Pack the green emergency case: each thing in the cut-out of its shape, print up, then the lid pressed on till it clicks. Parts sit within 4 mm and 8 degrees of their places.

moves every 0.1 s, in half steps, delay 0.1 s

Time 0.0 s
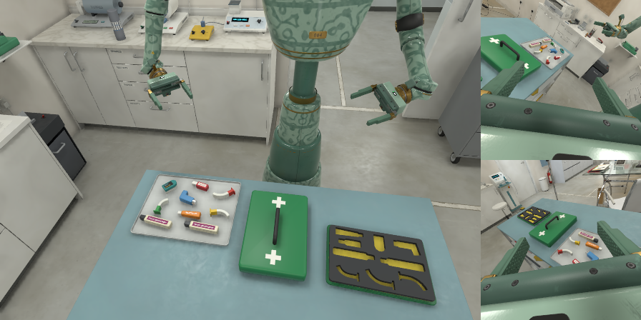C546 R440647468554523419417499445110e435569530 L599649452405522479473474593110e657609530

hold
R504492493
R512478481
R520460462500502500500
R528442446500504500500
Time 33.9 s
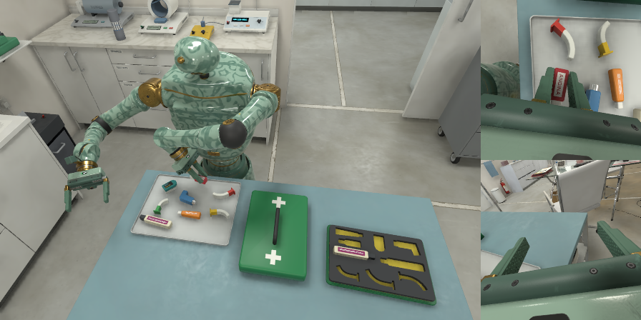C546 R368694388527523406404500473110e336701507 L458713434556579475460499408023e492647424

L600450453501496498500
L613478448501494498500
L618494445500494498500
L622500442500494498500
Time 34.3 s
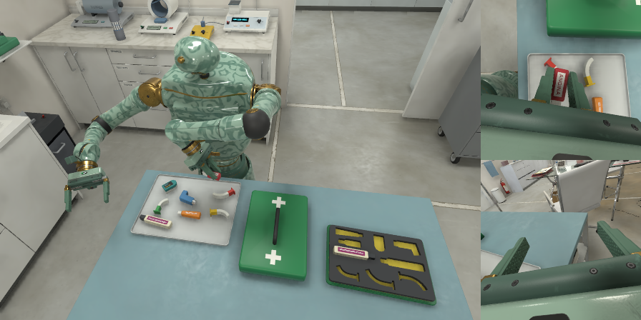C546 R368694388527523406404500472110e336701507 L477702426557579477462500407023e513637421

L622500444500494498500
L622500444500494498500
L622500444
L622500444500496500500
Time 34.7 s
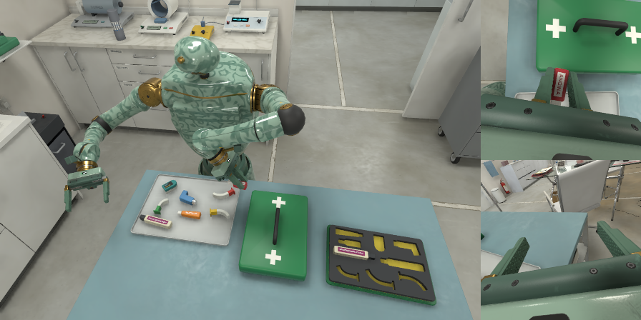C546 R368694388527523406404500472110e336701507 L502702413558579479466500406023e538634423

L620500444500494500500
L622500442500494498500
L622500442498496499500
L622500444498496499500
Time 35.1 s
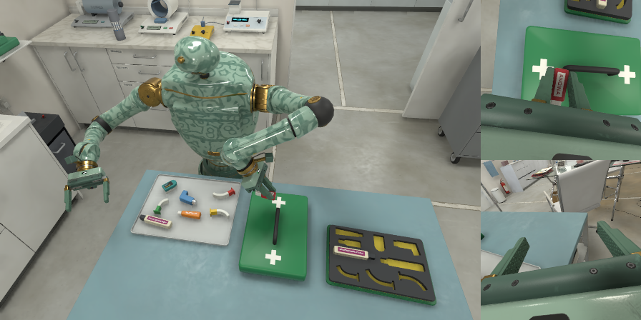C546 R368694388527523406404500472110e336701507 L527702401558579482470500405023e560634431

L622500444500496498500
L622500442500496498500
R500500500 L622500444500494498500
L622500444
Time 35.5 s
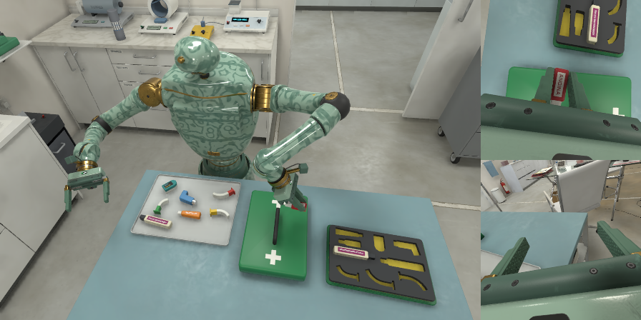C546 R368694388527523406404500472110e336701507 L552702389558580484473500404023e574637441

L624500444498496499500
L622502444498496499500
L622510444500496498500
L613524448500496498500
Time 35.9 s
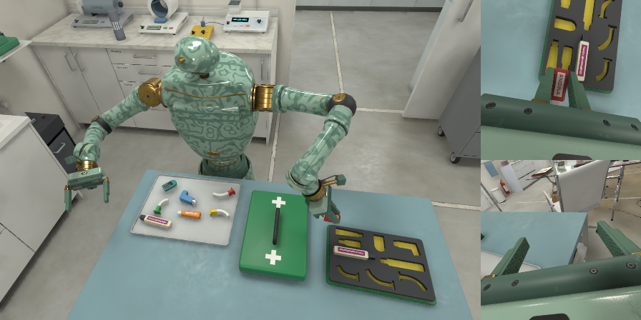C546 R368694388527523406404500473110e336701507 L577702377559580485476500403023e581642445

L578556465
L541582484
L516578496
L504556501
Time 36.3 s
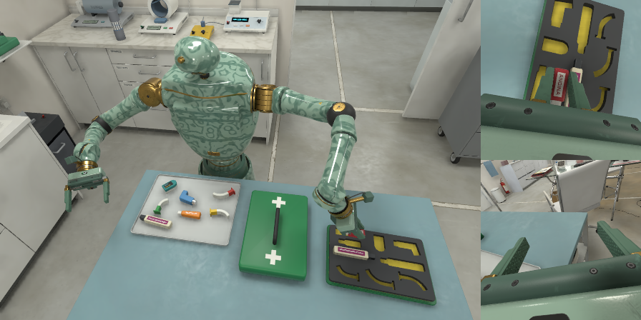C546 R368694388527523406404500473110e336701507 L593713369559579487478500402023e581650443

L500534502
L500518500
hold
L500502502
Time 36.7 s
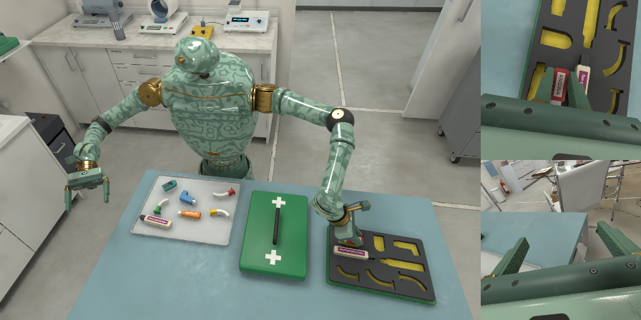C546 R368694388527523406404500473110e336701507 L594721368560579486478500402023e581654442

hold
hold
hold
L500502500
L500504500
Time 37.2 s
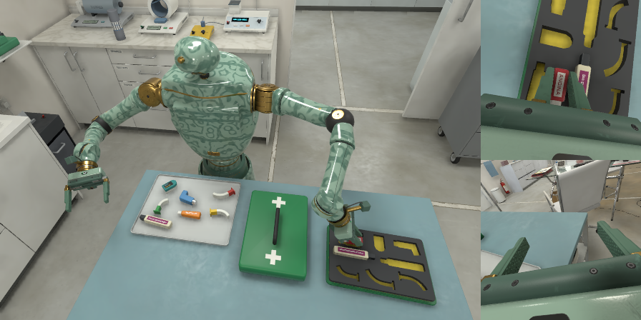C546 R368694388527523406404500473110e336701507 L594722369560579486478500402023e581654442

L500506502
L500506502
L500508502
L500508500
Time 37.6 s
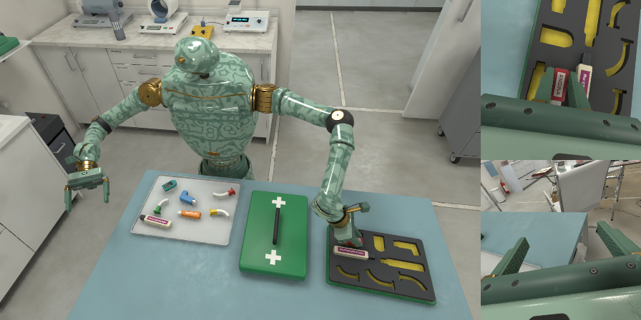C546 R368694388527523406404500473110e336701507 L594723369560579486478500402023e581654441

L500508500
L500506500
L500506502
L500506502
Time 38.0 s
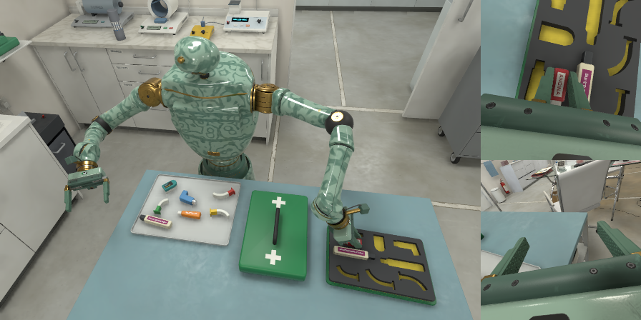C546 R368694388527523406404500473110e336701507 L594725368560579486478500402023e580655441

L500504502
hold
hold
L500502500500500500510
L500502500500500500505
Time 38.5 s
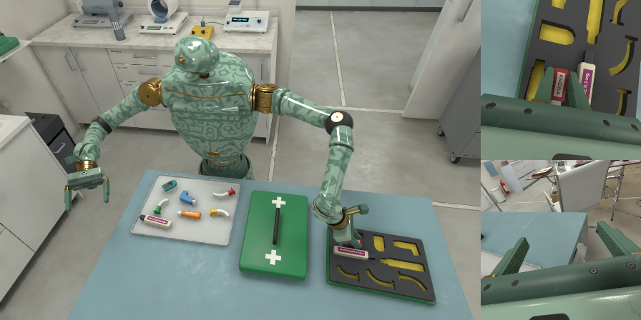C546 R368694388527523406404500473110e336701507 L594726369560579486478500402023e580656441

hold
hold
L500492502
L500472502
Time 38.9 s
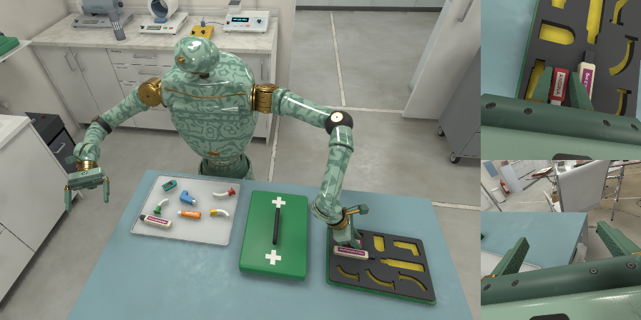C546 R368694388527523406404500473110e336701507 L594726369560579486478500402028e580656441

L488450503500510500500e507470513
L465436508500524500500e517462527
L439442512500540500500e525470537
L422460517500552498500e533488542
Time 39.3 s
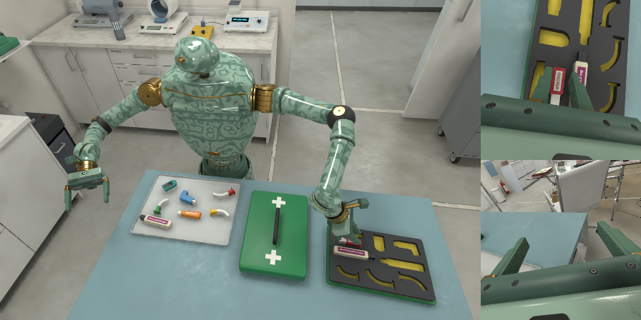C546 R368694388527523406404500473110e336701507 L591717369559579481470500405028e582651444

L414476519500558498500e531506542
L408482520500562500500e530516538
L408482520500562500500
L407484522500562500500
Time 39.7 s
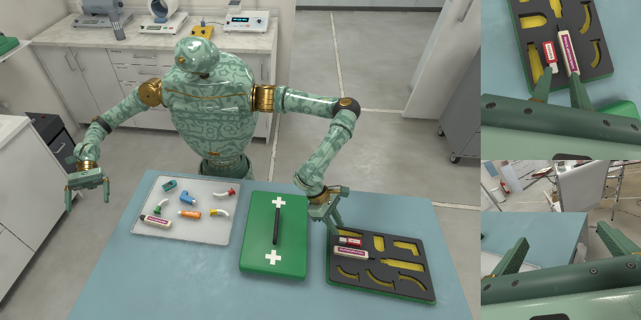C546 R368694388527523406404500473110e336701507 L573710373547578459435500424028e589651453

L404484521498562500500
L405486523498562500500
L403488523498562500500
L403490525498562500500
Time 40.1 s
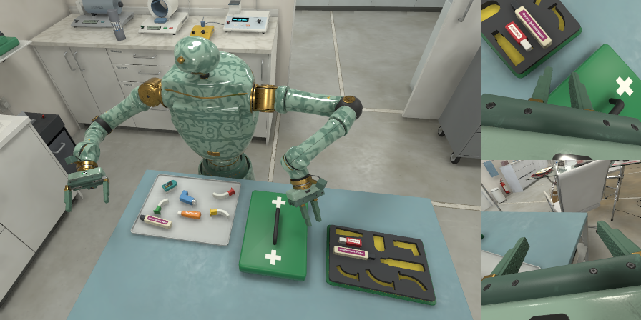C546 R368694388527523406404500473110e336701507 L553707378525577442408500460028e592653458

L403494525498562500500
L404496527498562500500
L402496528500562502500
L402500530500562502500
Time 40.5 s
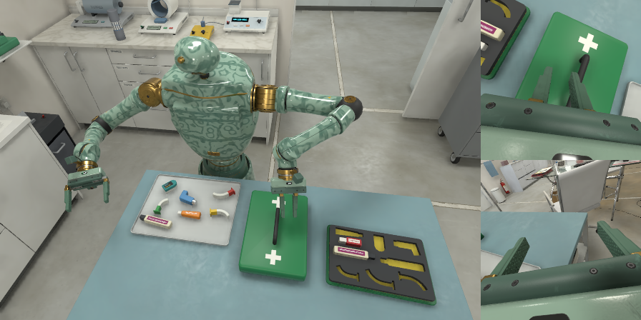C546 R368694388527523406404500473110e336701507 L533705383498576436400500503028e593654460

L403502531499562502500
L403504533499564502500
L403504533499564502500e486486475
L403508533499564502500
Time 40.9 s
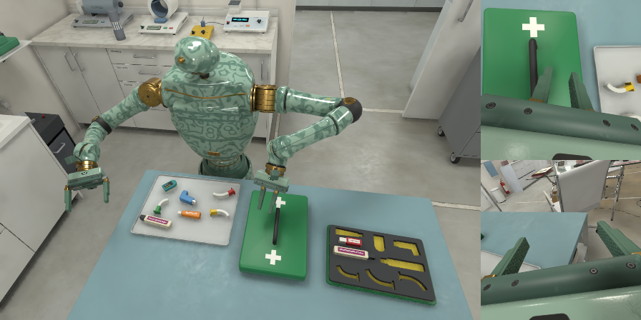C546 R368694388527523406404500473110e336701507 L513706390470576442411500546028e592654457

L404508535499562502500
L406510535500562502500
L406512537501562504500
L406514537501562504500e452488444
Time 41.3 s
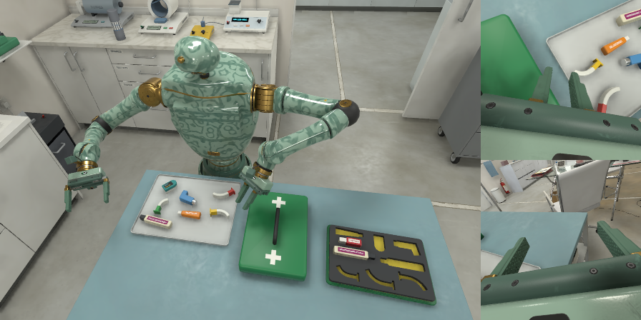C546 R368694388527523406404500473110e336701507 L493707397448576461440501580028e586651449

L406514539499562504500e445492441
L408516538499562504500
L411518540501564504500
L412518537500562502500
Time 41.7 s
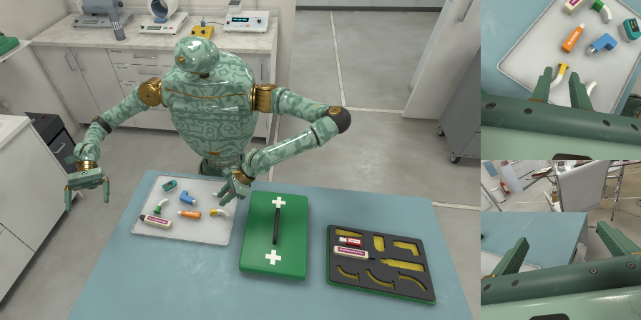C546 R368694388527523406404500473110e336701507 L474711405435575487481500598028e575650436

L414518537500560502500
L419516538501558504500
L434512532501548504500
L452510524500534502500
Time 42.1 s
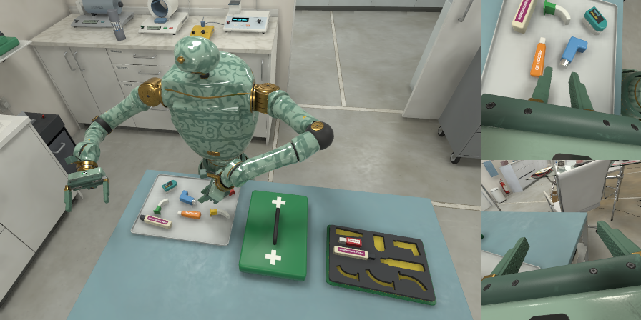C546 R368694388527523406404500473110e336701507 L456715412435574517525499597028e559656425

L471506515500522502500
L483502508500512502500
hold
L499500502498502500500
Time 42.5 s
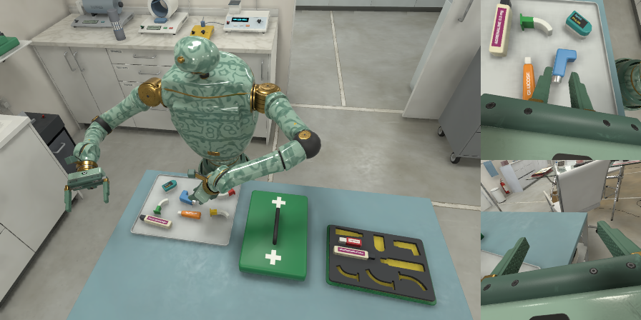C546 R368694388527523406404500473110e336701507 L449716416439573529542499591028e550659421

hold
hold
L500498500
L493502504500500500513
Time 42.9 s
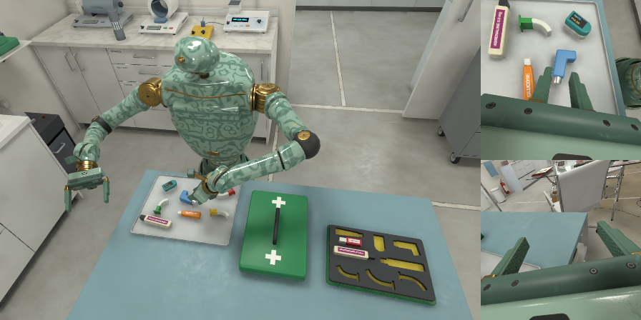C546 R368694388527523406404500473110e336701507 L449716416439573529543500590028e550659420

L482508510
L473522515
L467536516
L475542514
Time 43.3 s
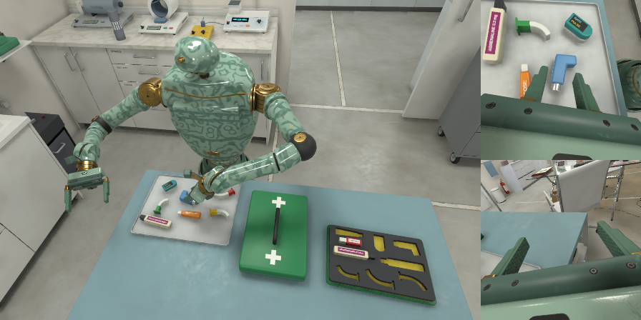C546 R368694388527523406404500473110e336701507 L444720418439573530543500590041e547661419

L487536507500498500500
L499526502
L500516502
L500508502
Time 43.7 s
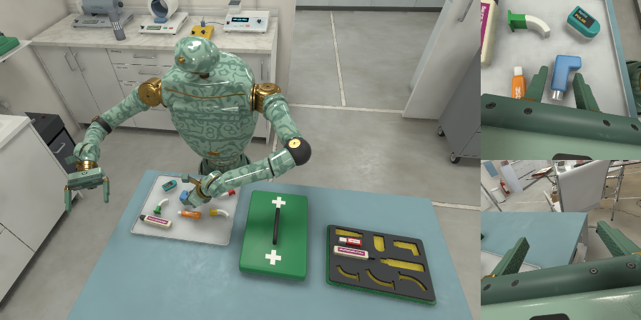C546 R368694388527523406404500473110e336701507 L442727419439573529543500590041e543665418

hold
hold
L502500500500500500460
hold
hold
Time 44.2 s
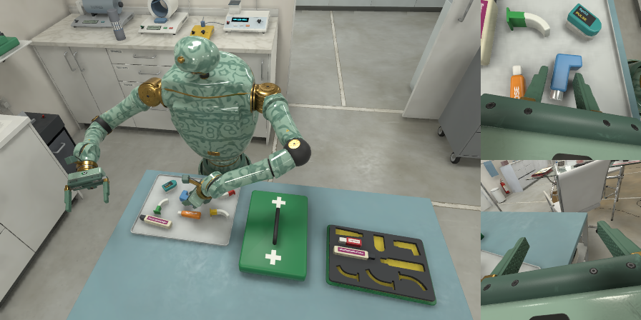C546 R368694388527523406404500473110e336701507 L442728419439573529543500590039e543666418

L500498502
L500494502
L500478502e500482500
L500456500e504470501
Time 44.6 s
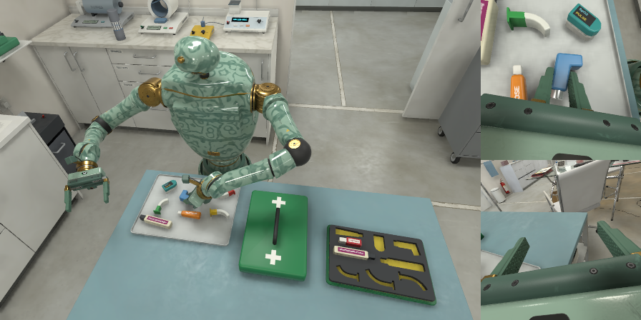C546 R368694388527523406404500473110e336701507 L442727419439573529543500590024e543665418

L500426500e507456502
L506404499500498500500e518446508
L535402490500482500500e548442521
L569418477500464500500e584444540
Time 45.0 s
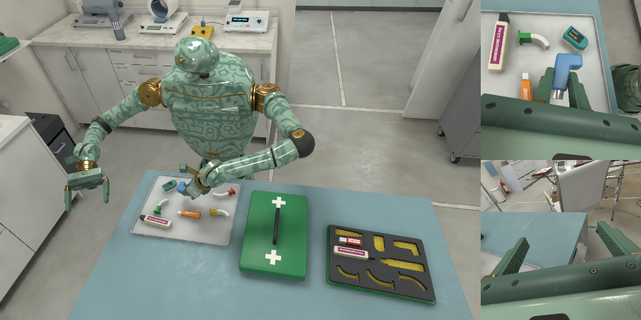C546 R367694388527523406404500473110e336701507 L443711419438574528541500591024e545657419

L595450467500450502500e608458556
L608478462500442502500
L614494460502438500500
L616498460501438498500
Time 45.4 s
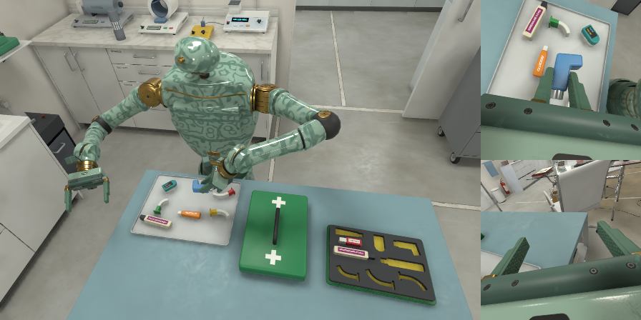C546 R368694388527523406404500472110e336701507 L463702411431573503504500600024e566648430

L618500460500438498500
L620502459500438498500
L622502459500438500500
L622502459500438500500
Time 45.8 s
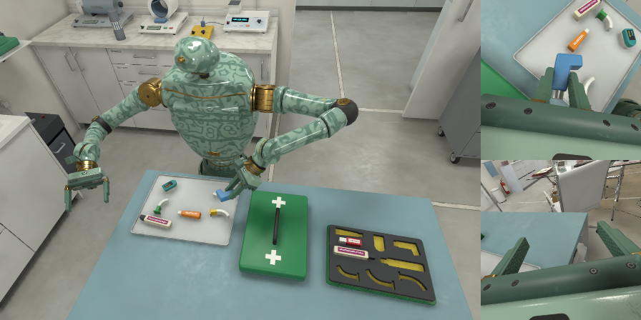C546 R368694388527523406404500472110e336701507 L488702403437573473460500592024e585648447

L624500460501438498500
L624500460501438498500
L627500462500436498500
L628502461500436498500
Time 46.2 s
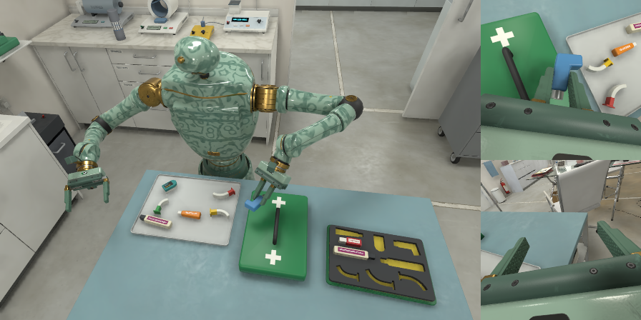C546 R368694388527523406404500472110e336701507 L513702394454573449424499565024e596657464

L629500463500436498500
L629502465501436498500
L629500465501436498500
L632500466500436498500
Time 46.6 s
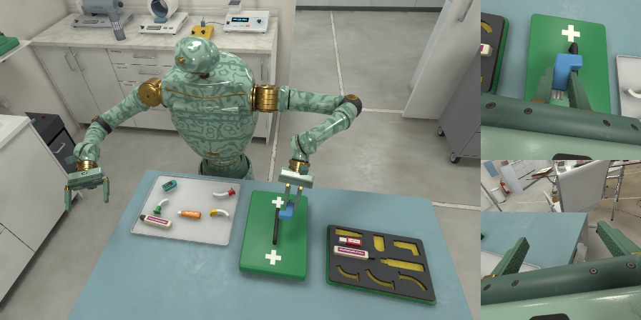C546 R368694388527523406404500473110e336701507 L540702387481573434403498526024e599663475

L632500468499438496500
L631500471501438496500
L629500471501436498500
L629500471500436498500
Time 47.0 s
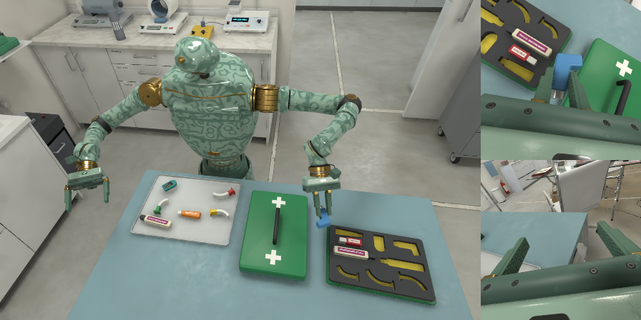C546 R368694388527523406404500473110e336701507 L567702380512573433402499481024e600664478

L629500473500436498500
L628500476501436498500
L626500476501438498500e487474456
Re500496502 L626498476500438498500e482468449
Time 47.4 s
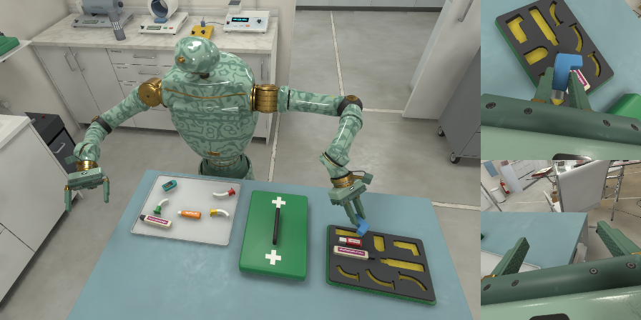C546 R368694388527523406404500473110e336701507 L593702374540574446420499440024e599662472

L624496478500438498500e477468440
L625500480501438498500e467474430
L619508480501440498500e458478420
L609518482499442496500
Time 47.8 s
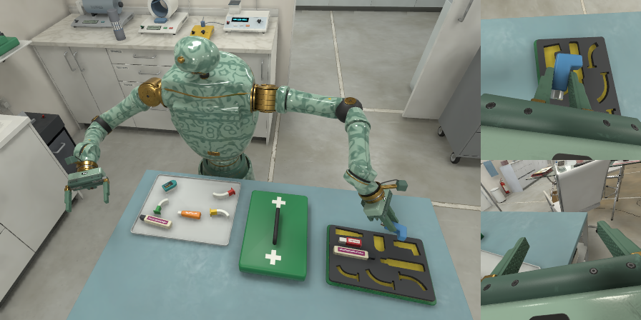C546 R368694388527523406404500473110e336701507 L619702369559574469454500411024e594656460

L577546488499458496500
L539576493500478498500
L516578498500492498500
L504560501
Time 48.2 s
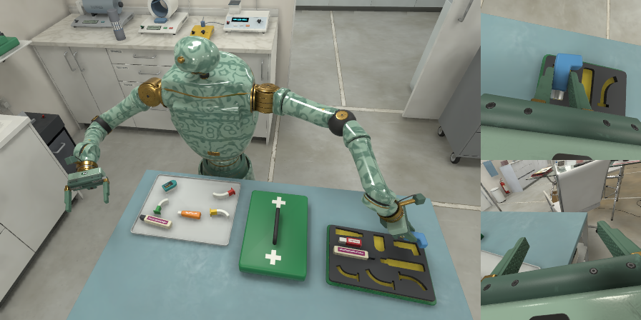C546 R368694388527523406404500473110e336701507 L633714367566574485479499402024e585658446

L500536502
L499520502
hold
L500502500
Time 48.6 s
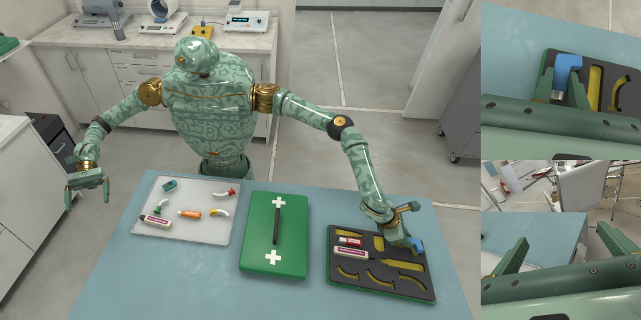C546 R368694388527523406404500473110e336701507 L634721367567573485479499402024e583662444

L500500500
hold
hold
L500500502
L499502502
